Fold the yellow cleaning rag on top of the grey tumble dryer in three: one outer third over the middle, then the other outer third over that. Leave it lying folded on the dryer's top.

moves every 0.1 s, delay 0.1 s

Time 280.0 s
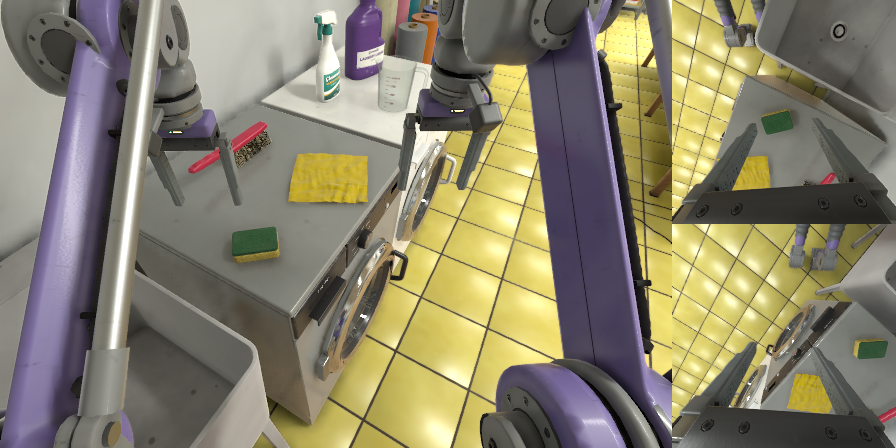C547 R532585353500600500400500499080e537564265 L446591351500600500400500499080e450560257

hold
R500498500 L500498500
R500493500e500494500 L500493500e500494500
R500488500e500486498 L500488500e500486499
R500483500e500480497 L500483500e500481498
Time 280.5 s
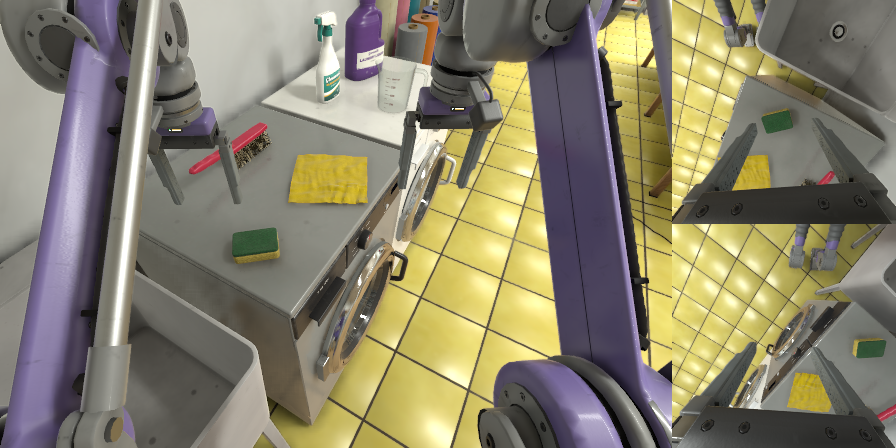C547 R532584353500600500400500499080e537565266 L446590352500600500400500499080e450561257

R500478500e500481501 L500478500e500481501
R500473501e499484508 L500473501e500482504
R500476501e500481504 L500476501e500480502
R500478501e500478499 L500479500e500479499
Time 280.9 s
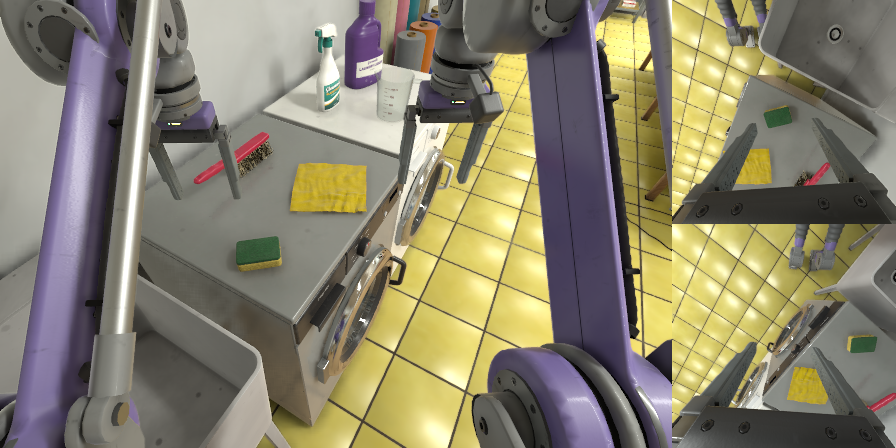C547 R532582355500600500400500499080e537566268 L446588353500600500400500499080e450562259

R500479500e500477498 L500479500e500478498
R500479500e500476496 L500478501e500478499
R500479501e500475495 L500479501e500477498
R500479501e501474495 L500479500e500475496
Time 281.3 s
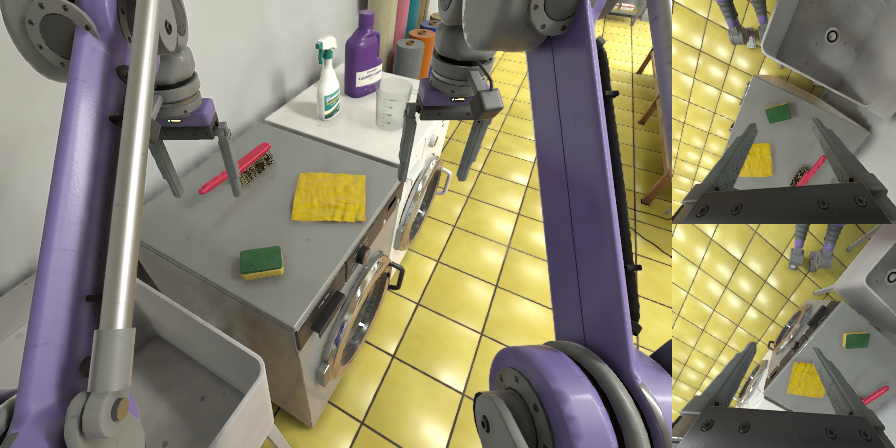C547 R532582355500600500400500499080e537565268 L446588353500600500400500499080e450561260

R500479500e501472493 L500479500e500474495
R500477500501500500500e501471493 L500478500501500500500e500474496
R500478501e501471492 L500479501e500474495
R500480500e501471492 L500480501e500474496
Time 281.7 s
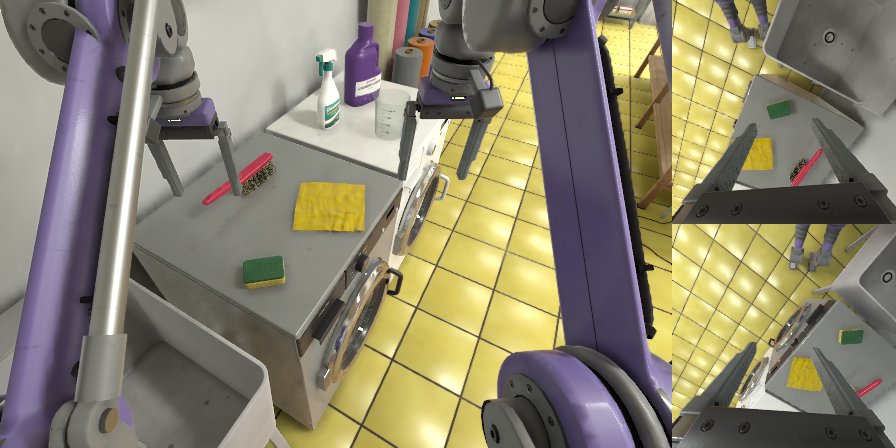C547 R532582356500600501400500499080e537562266 L446588354500600501400500499080e450559258

R500481501e501470492 L500480501e500473496
R500481501e501469492 L500481500e500472495
R500483500e501469490 L500484500e501471493
R500489499e501469487 L500489499499500500500e501472492
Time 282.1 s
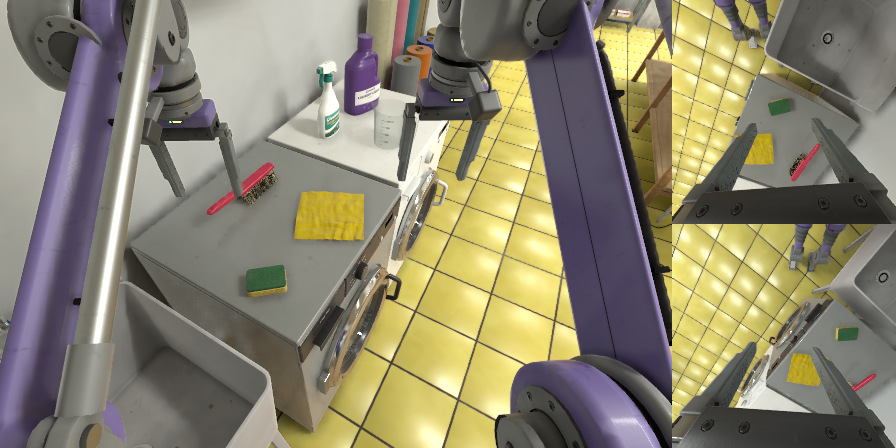C547 R532583356500600501400500499080e538560263 L446589354500600501400500499080e450558257

R500496499499500500500e501480491 L500495499e500482494
R500500499 L500500499
hold
hold
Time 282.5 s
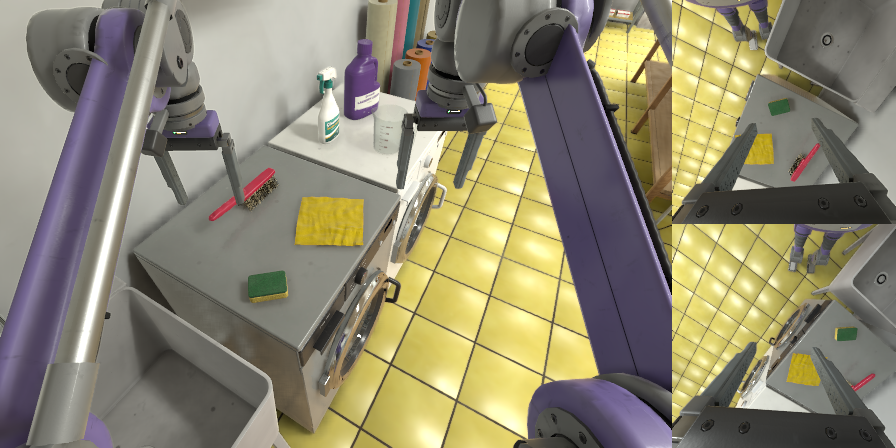C547 R532587355500600500400500499080e538555258 L446593353500600500400500499080e450554253

R500497498
hold
L502504507500500500460
L505512514501500500500
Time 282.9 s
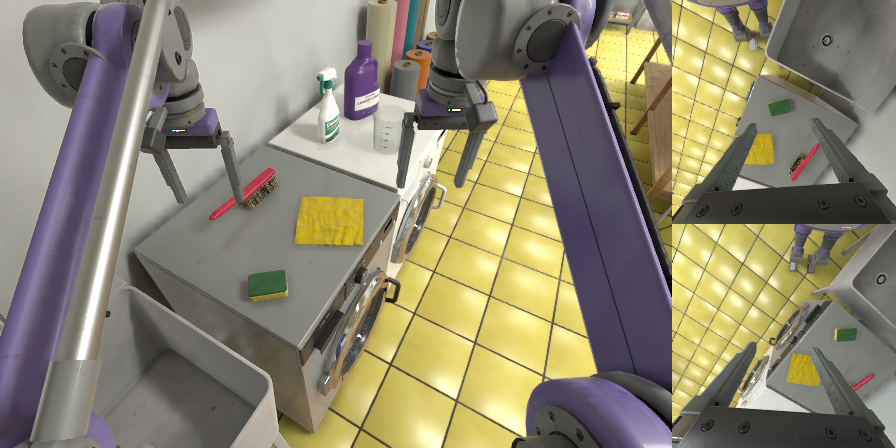C547 R532586356500600500400500499080e538556259 L446592354500600500400500499080e450555254

L508520522502501500500
L511527531503501500500
L513531536503501500500
L513533538504501500500
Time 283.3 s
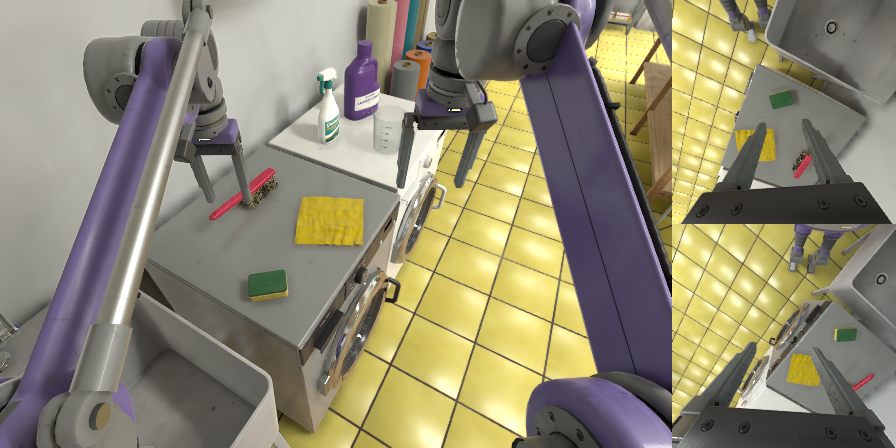C547 R532586356500600500400500499080e538555260 L449600363500600503400500500052e451556260

L512533537504500500500
L512532535504501500500
L513533535504501499500
L513533536504501499500
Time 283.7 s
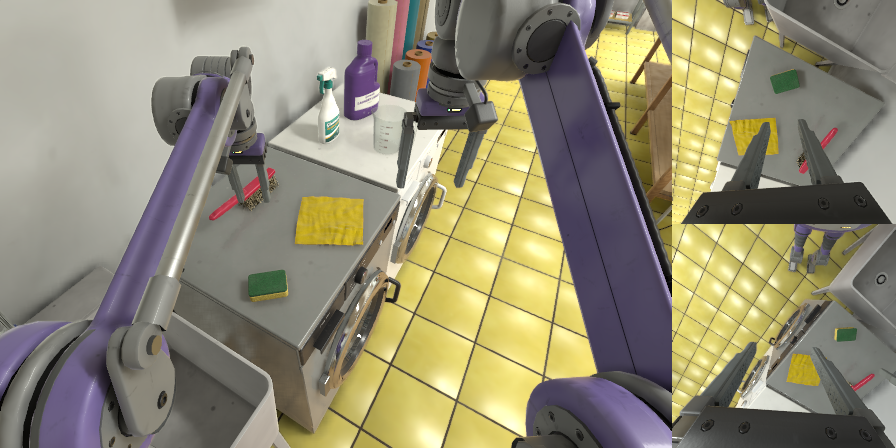C547 R532586356500600500400500499080e538555259 L456617381500600509400500501040e452560271

L512533536505501500500
L512534535505501500500
L512534535505501500500
L512535535505501500500
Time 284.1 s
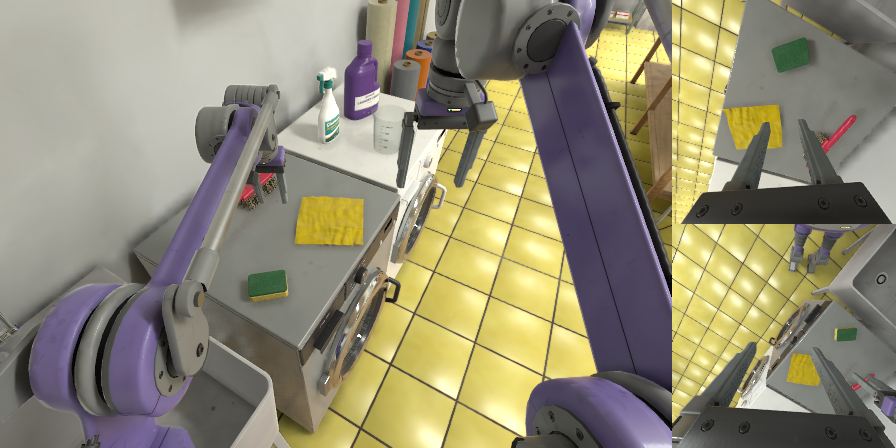C547 R532586356500600500400500499080e538555259 L461632397501599516400500503040e453565282

L512535534505501500500
L512535533506501500500
L511536533506501499500
L511537532507502499500
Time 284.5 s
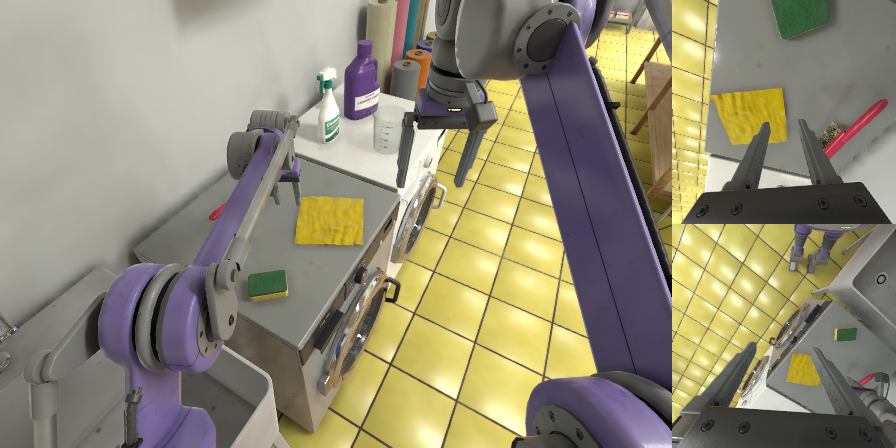C547 R532586356500600500400500499080e538555259 L467649412501597523400500504040e456574293

L511538531508502500500
L510539529508502500500
L508538524508502500500
L505534516506501500500
